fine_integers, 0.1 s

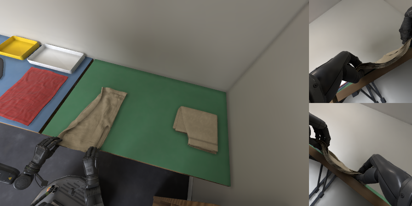R 427 -102 23, 75 52 -41, 29 29 91, 0, tips 13 37 126, 17 52 126, 5 51 126, -13 47 122, -27 49 109. L 383 81 21, 90 2 -43, -43 -2 -90, 1, tips 16 -42 122, 22 -59 125, 4 -58 125, -13 -55 122, -28 -56 109. Base. Camera 356 -439 885, 52 15 -84, 43 -89 11
42717,-10171,2283,9729,20361,12701,0,1291,3673,12588,1679,5219,12582,450,5119,12629,-1265,4692,12204,-2718,4911,10933,38334,8059,2147,-15436,15053,-9631,126,1637,-4231,12151,2160,-5885,12483,393,-5829,12451,-1270,-5464,12193,-2763,-5619,10913,0,0,0

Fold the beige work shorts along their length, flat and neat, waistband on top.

42760,-10110,2419,9752,20304,12808,0,1723,6601,11431,1928,3647,11982,448,4294,12254,-1265,4684,12204,-2710,4907,10933,38378,8110,2187,-15437,15053,-9630,0,1733,-5637,11548,2064,-4783,12081,454,-5263,12228,-1270,-5358,12193,-2757,-5575,10913,7,5,-1
